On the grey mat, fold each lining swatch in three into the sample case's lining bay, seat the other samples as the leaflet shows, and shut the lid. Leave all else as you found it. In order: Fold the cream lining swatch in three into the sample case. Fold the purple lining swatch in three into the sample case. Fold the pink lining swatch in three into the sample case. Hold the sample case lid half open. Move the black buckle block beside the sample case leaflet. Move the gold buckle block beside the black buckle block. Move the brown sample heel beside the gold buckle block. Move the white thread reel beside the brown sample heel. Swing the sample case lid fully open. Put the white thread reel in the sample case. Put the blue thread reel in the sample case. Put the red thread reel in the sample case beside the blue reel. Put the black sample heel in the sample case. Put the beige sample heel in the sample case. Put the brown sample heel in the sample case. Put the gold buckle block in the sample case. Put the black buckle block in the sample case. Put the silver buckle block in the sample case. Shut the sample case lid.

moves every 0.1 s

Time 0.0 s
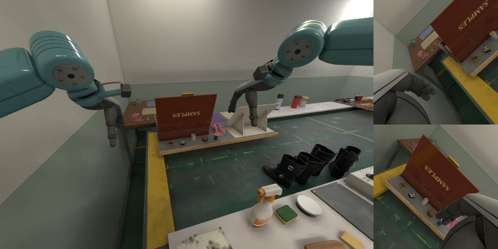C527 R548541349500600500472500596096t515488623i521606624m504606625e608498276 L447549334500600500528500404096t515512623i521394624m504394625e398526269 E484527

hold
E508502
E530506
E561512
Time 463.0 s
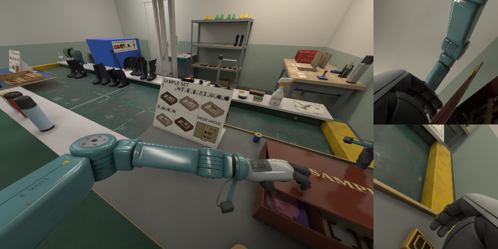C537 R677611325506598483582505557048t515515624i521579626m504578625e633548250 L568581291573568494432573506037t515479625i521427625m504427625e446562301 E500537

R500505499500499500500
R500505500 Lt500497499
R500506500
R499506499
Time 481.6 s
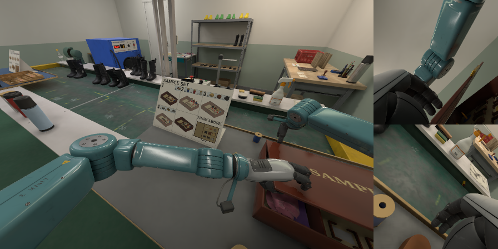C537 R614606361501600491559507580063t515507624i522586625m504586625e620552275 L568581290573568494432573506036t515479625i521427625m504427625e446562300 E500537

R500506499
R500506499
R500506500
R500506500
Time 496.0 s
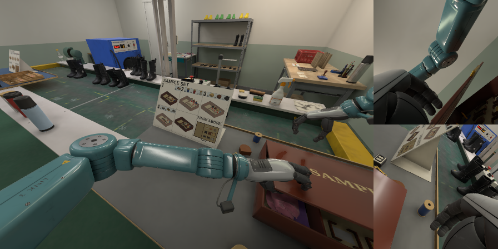C537 R625586346497600492439504579051t515514624i521579625m504580625e627547266 L568580290573568494432573506036t515479625i521427625m504427625e446562301 E500537

R513516491500496499500
R510516492500496500500 Lt500498499
R508516492500496500500
R506515494500497500500e502500497 Lt501498499
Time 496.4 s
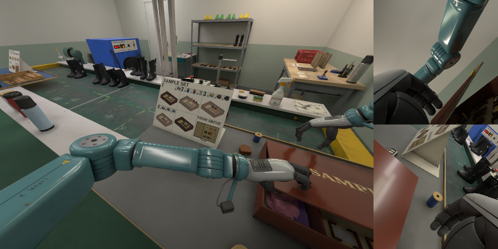C537 R630593343498600492434505575051t515514624i521579625m504580625e627549264 L568580290573568494432573506036t515478624i521427625m504427625e446562301 E500537

R504511496500498500500e501500498
R501505498
Lt500499500
hold
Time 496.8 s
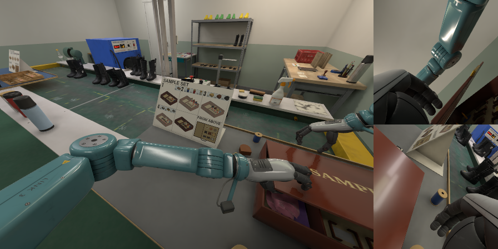C537 R631596342498600492433505574051t515514624i521579625m504580625e628549263 L568580290573568494432573506036t515478624i521427625m504427625e446562301 E500537

Lt500499501
R500501500
R501503500
R501505499
R501506499
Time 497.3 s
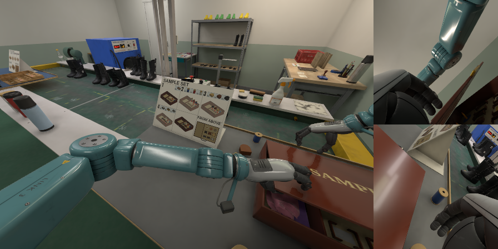C537 R631598341498600492433505574051t515514624i521579625m504580625e628549263 L568580290573568494432573506037t515479625i521427625m504427625e446562301 E500537

R501506499500500499500
R501506500
R501506500
R501506500
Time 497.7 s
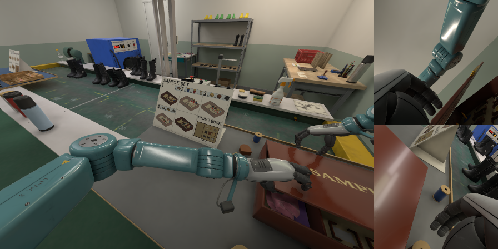C537 R631600341499600492433505574051t515514624i521579625m504580625e628550263 L568580290573568494432573506037t515479625i521427625m504427625e446562301 E500537

R500505500 Lt500498499
R500505500
R500506500499499500500
R500506499
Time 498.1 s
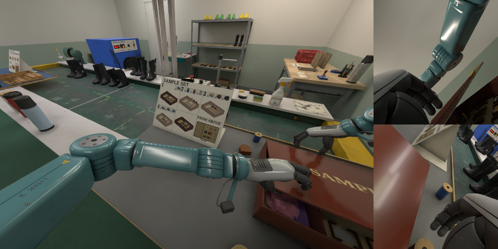C537 R631603341498600491432506573051t515514624i521579625m504580625e627551264 L568580290573568494432573506036t515478624i521427625m504427625e446562301 E500537

R500506499
R501505500
R501505500
R500506500 Lt499499500
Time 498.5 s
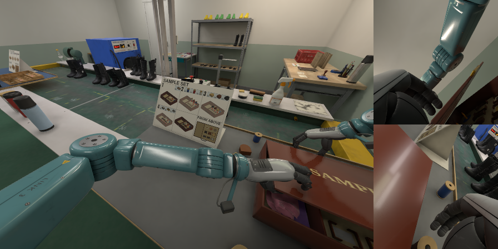C537 R631605341499600491432506573051t515514624i521579625m504580625e627552264 L568580290573568494432573506036t515478624i521427625m504427625e446562301 E500537

R500506500
R500506500
R500506500
R500506500
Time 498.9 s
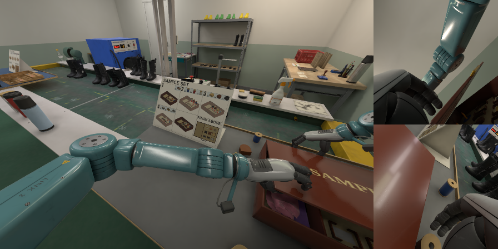C537 R631608341499600491432506573051t515514624i521579625m504580625e627553264 L568580290573568494432573506036t515479624i521427625m504427625e446562301 E500537

R500505500
R500505500 Lt500498501
R500506500
R500506500
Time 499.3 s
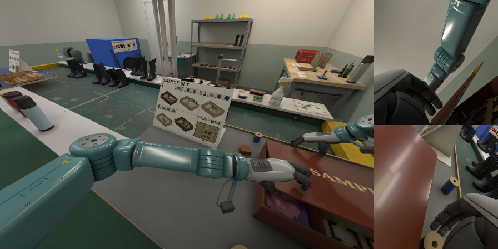C537 R631610341499600491432506573051t515514624i521579625m504580625e626554265 L568580290573568494432573506037t515479625i521427625m504427625e446562301 E500537

R500505500 Lt501498500
hold
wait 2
Rt500501500 Lt500497499
Rt500506500i500496500m500498500
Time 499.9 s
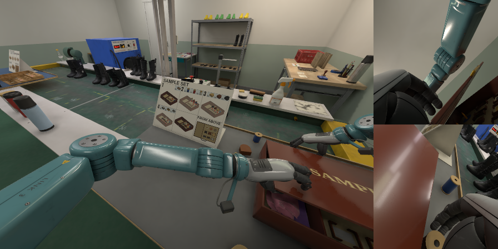C537 R631611341499600491432506573050t515514624i521579625m504580625e626555265 L568580290573568494432573506036t515478625i521427625m504427625e445562301 E500537

Rt500501500i500499500m501500500
Rt500506500i500496500m500498500
Rt500501500i500499500m500499500
Lt500499500
Rt500506499i500495499m500497500
Rt500501500i500498500m500497500
